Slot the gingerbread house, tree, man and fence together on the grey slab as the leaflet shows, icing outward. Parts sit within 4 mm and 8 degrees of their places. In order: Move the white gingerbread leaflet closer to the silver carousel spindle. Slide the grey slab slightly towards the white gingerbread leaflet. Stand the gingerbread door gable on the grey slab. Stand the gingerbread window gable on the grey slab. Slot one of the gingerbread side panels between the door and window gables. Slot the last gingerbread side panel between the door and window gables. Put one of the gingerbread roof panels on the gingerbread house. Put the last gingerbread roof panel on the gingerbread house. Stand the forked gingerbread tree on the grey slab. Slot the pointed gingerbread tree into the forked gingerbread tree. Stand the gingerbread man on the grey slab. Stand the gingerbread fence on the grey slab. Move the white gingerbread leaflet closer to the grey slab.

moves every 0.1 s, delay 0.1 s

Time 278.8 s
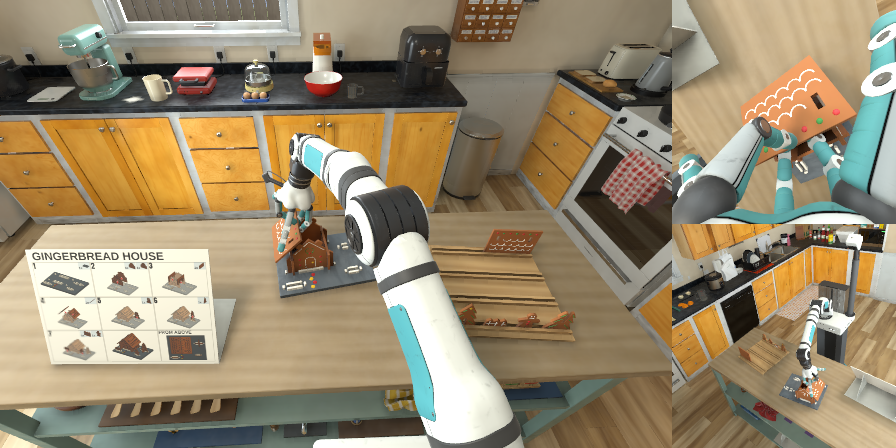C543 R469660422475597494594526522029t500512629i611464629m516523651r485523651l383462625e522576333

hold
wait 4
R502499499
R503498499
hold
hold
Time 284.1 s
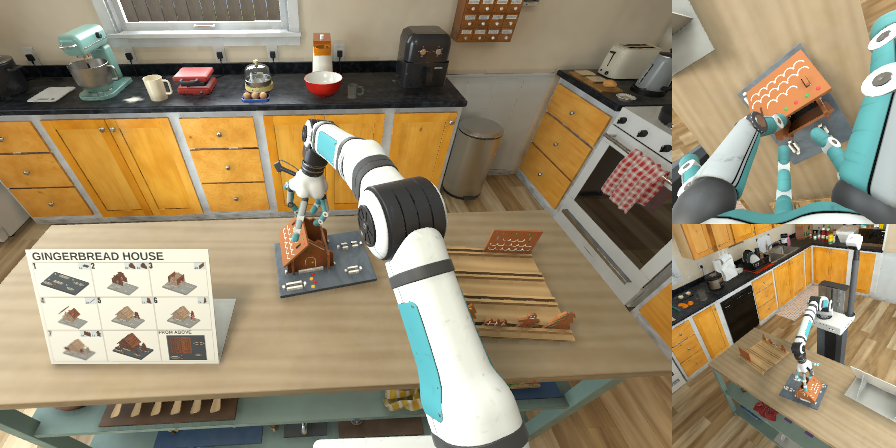C543 R479650424477597496595523522049t500492646i611464629m526536647r474536647l383462625e527571331

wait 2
Rt500499501l501501501
Rt500488505i497501503m504505502r496505502l505502505
Rt500462509i488504510m512517504r488517504l514505512
Rt500439505i480507515m520528502r479528502l523508517
Rt500437496i478507514m522530498r479529498l525508516
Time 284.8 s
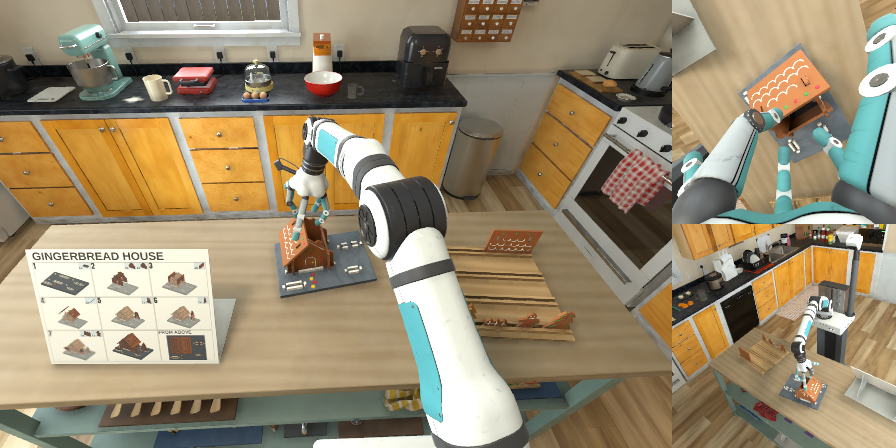C543 R479650424477597496595523522070t500477652i608465633m531543649r469543649l389464630e527570331

Rt500457492i484505509m515521496r485520496l518506510
Rt500476493
Rt500490496
Rm501501499
R501498499t500502499i498501500m499499499r501499499l503501500
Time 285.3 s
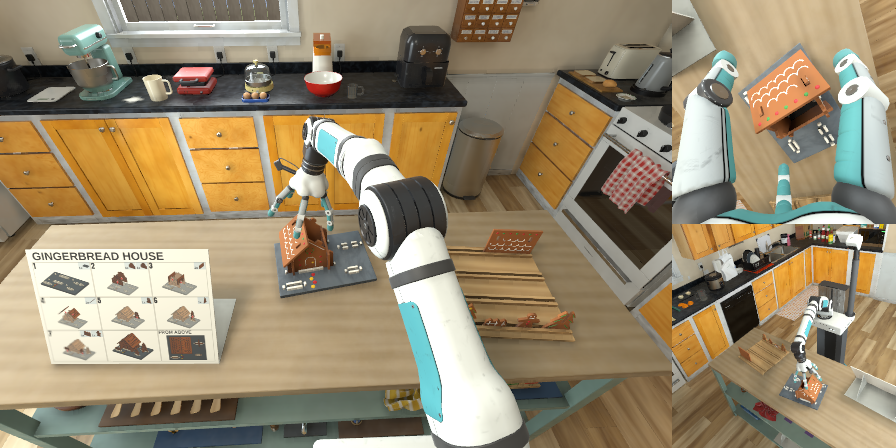C543 R479650424477597496595523522158t500410647i586472647m553573647r447572647l414472646e527570331

R502491502502500500500t500506500i495502500m497496500r503496500l506502501
R506485504503500500500t500509500i492503500m495494500r505494500l508502500
R517485502503500498500t500510500i491503500m495492500r506493500l509503500
R529492498501499495500t500510500i490503500m494492500r506492500l510503500
R539503494499498493500t500508500i490503500m494492500r506492500l510503500
